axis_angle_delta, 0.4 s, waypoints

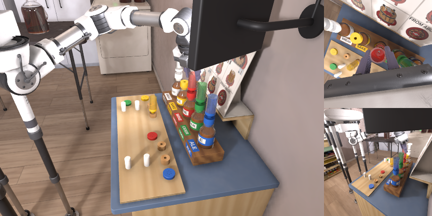R 817 119 237, 24 27 -93, 77 -64 1, 32. Base. Camera 674 -652 606, 3 83 -56, 100 -3 1

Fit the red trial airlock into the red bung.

position: 0.0 0.0 0.0; rotation: 0.32 0.95 0.00 0.5; gripper: 4.7
base: 0.0 0.0 0.0
